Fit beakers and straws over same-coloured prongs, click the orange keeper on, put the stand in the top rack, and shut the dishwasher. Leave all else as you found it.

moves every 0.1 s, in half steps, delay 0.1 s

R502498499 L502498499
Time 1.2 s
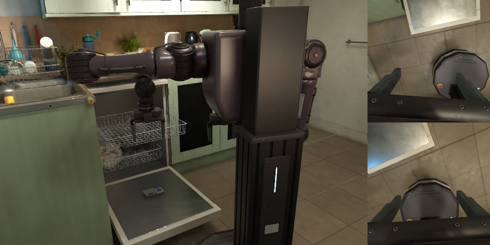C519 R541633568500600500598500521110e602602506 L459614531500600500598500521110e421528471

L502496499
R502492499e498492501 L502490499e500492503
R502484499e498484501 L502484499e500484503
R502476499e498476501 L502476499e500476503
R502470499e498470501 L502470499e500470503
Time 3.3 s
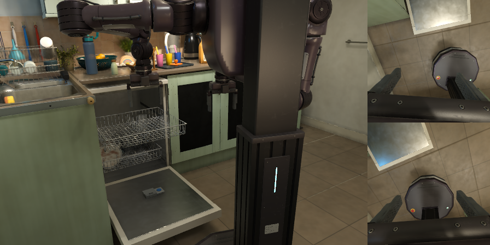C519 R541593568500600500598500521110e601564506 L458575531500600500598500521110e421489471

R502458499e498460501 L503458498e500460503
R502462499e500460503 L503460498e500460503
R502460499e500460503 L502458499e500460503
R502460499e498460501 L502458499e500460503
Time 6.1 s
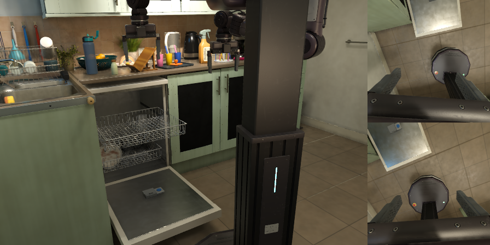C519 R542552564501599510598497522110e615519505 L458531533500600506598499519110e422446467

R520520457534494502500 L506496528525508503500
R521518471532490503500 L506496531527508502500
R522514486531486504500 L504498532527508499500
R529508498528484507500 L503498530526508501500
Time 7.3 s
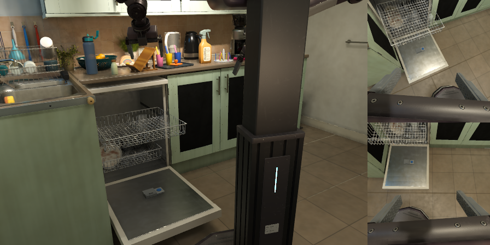C519 R572548570470584545578494563110e669463540 L461530552503579561600498498110e431450443

R583464527494466502500 L507494522527508502500e500482500
R583464522492466499500 L507494522526508501500e494484509
R575466516492470499500 L506494521523508500500e491486514
R560474509493476500500 L504496515518506501500e491490514
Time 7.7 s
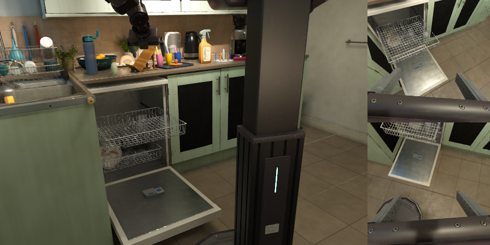C519 R588542575460586534562498579110e678447523 L463529557507568573600499492110e430446444

R538484504496486501500 L502496509511502501500e493494513
R516494501497494500500 L501498502504500499500
hold
hold
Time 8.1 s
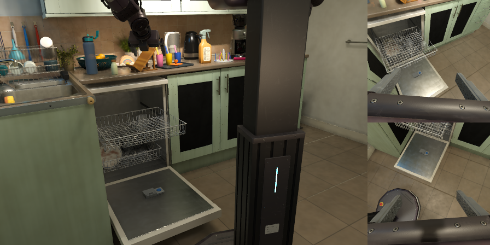C519 R595539576457586527554501584110e679444519 L463529558508563577599500490110e429446445

hold
hold
R500498497
R501498494 L502496496
hold
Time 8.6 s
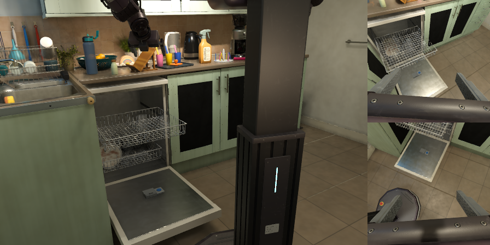C519 R595539576457586527554501584110e679444519 L463529558508563577599500490110e429446445

hold
hold
hold
B503497500
B507491501
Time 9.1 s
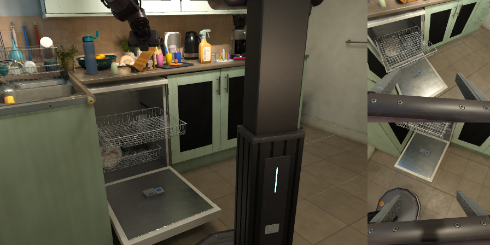C519 R595538576458586527554500584110e680444519 L463528558508563577599500490110e430445445

B512485502
B517479503
B521474504
B525468505
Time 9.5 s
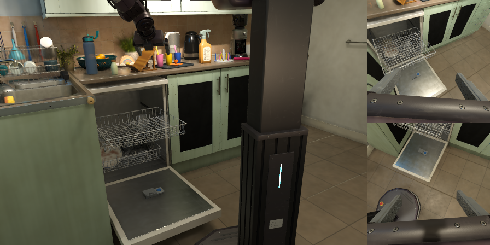C519 R602539587457586526553500585110e686444529 L471528568507563577600500491110e437446453

B530464505
B533460505
B536456506
B539453507
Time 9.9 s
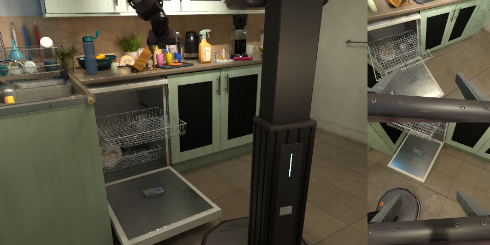C519 R613539604457587526552500586110e700444550 L482528583506563578600500493110e452446469

B541450507
B542448507
B543447508
B544446508
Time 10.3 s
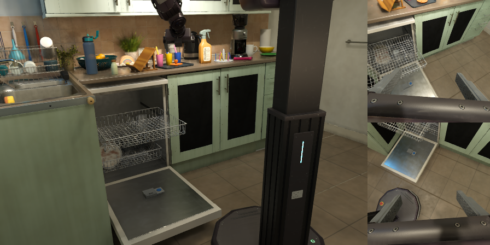C519 R629539629456586525550501587110e717444576 L498528605504563578600500495110e471446490

B543447508
B543448507
B542449507
B540450507
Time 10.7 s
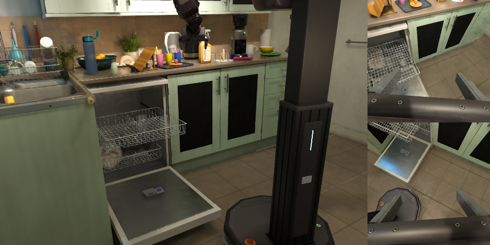C519 R645539655456586523548501588110e733444604 L514528628502563578600500497110e489445512

B538453507
R500498497 B535457506
B532461505
B528466505
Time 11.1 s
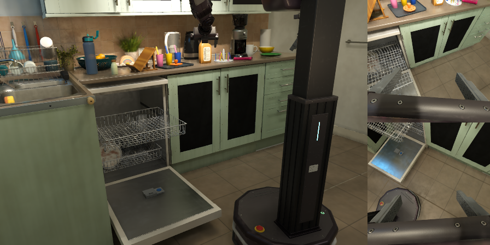C519 R657539676455586522546501589110e747444627 L528528647501563578600500499110e505445530

B524471504
B520476504
B515481503
B510487502
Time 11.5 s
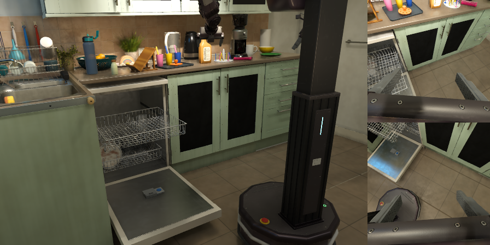C519 R664539689455586522545501589110e754444641 L535528658500563578600500500110e513445541

B505493501
B503498500
B504499500
B509498500
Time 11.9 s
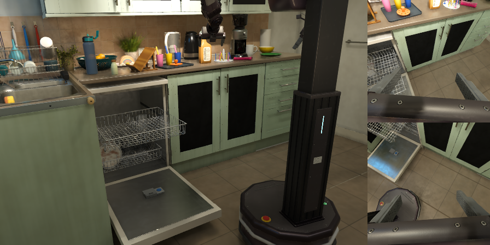C519 R665538691455586522545500589110e755444643 L535528659500563578600500501110e514445543

B515497500
R500502507500500500500 B521496501
B525495501
B530495501
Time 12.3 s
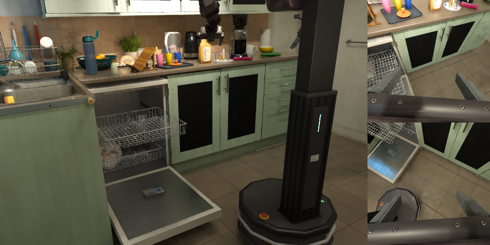C519 R663538700455586522545500590110e754444653 L534528668499563578600500501110e513446552

R502500499 B534494501
B538493501
B541492501
B545492502
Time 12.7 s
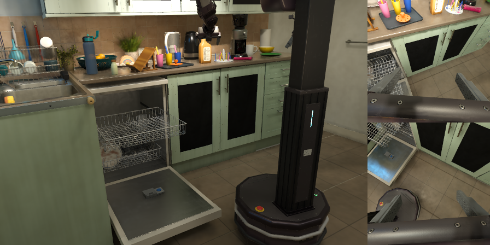C519 R660538717455586522544500590110e751444670 L531528685499563578600500501110e511446569

B548491502
B551490501
B553490501
B555490502
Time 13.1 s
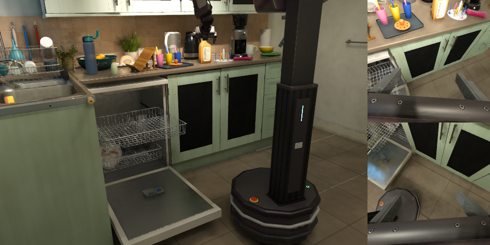C519 R657539740455586522544500590110e748444693 L528528707499563578600500501110e508446591

B557490502
R500498497 B558490502
B558490502
B557489502
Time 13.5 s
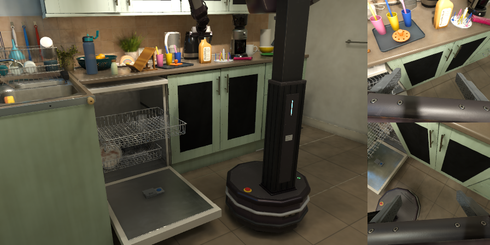C519 R651539769455586521543500590110e743444720 L523528736498563578600500502110e504446616

B557489502
B556490502
B555490501
B553490501
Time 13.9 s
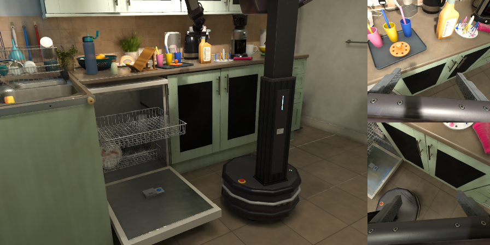C519 R648539792454586521543500590110e739444746 L519528757498563578600500503110e501445641

B551491502
B548491502
B545491501
B541492501
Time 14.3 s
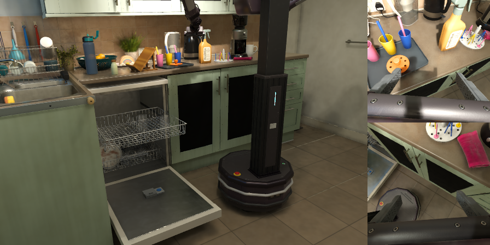C519 R644539814454586521542500591110e736444768 L515529779498563578600500503110e498445662

B537494501
B533494501
B529495501
B524496501
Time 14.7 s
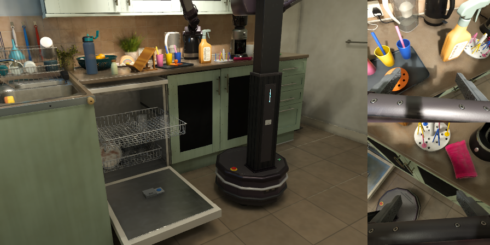C519 R641539829454586521542500591110e733444784 L513528794497563578600500503110e495445677

B520496501
B515497501
B509498500
hold
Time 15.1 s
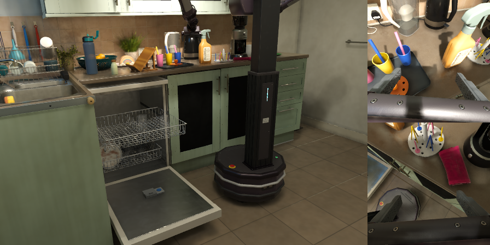C519 R640539836454586521542500591110e732444791 L512529801497563578600500504110e494445683

hold
hold
hold
hold
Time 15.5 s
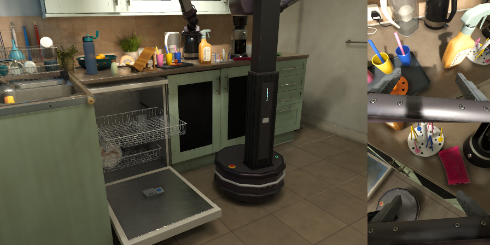C519 R640538835454586521542500591110e732444791 L512528800497563578600500504110e494445683

hold
hold
hold
hold
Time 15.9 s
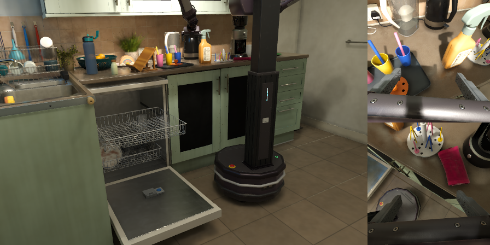C519 R640539836454586521542500591110e732444791 L512528801497563578600500504110e494445684

R496500498 L492502509493496498460
R491500502 L480506523484492495460e470500543
R488502507 L470508536476488491460
R485504507 L464510542472486489500
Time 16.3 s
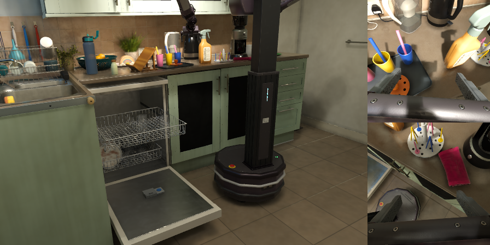C519 R638539837454586521542500591110e731445793 L508530805496571570600497509110e489446692

R482504506 L461510545470484490500
R482502506 L462508542468484491460
R482502506 L463506541468484491460
R478502507 L465506540468482491464
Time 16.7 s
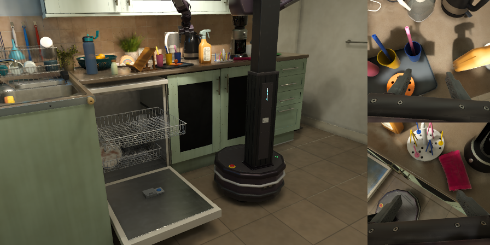C519 R634540839454587521542500591110e729448798 L499532816495586551597493522054e481445713

R475504507500498500500 L465506540467482490500
R476504508 L464506542469484489500
R479504509 L464506542470484490500
R481502505 L465508540468484491500
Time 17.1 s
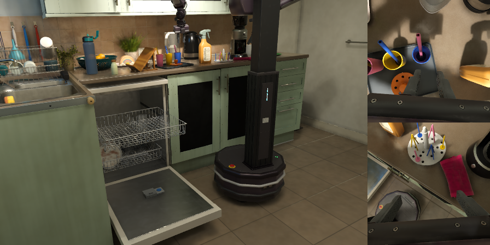C519 R627541841454587520541500591110e726451803 L489534827497597525592493538033e480443737

R485500504 L468506540470484490500
R488500504 L468504537470486490500e536490616
R491502502 L473502531475488494500e538490602
R493502500 L478498524484490495500
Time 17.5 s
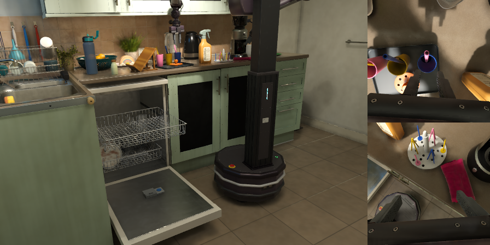C519 R625542843454587520541500591110e724453806 L483535836502600504587496549033e487441760

R496500498 L489500509490494497500
hold
L499498496
hold
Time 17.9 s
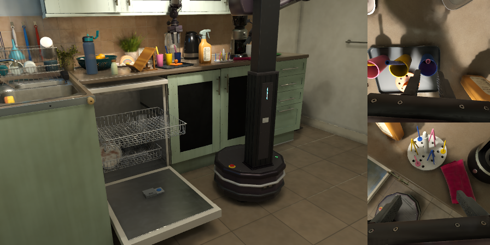C519 R624542842454587520541500591110e723453807 L482535836503600502586497550033e490442765

L500500500
L500516503
L498532504
L495540506
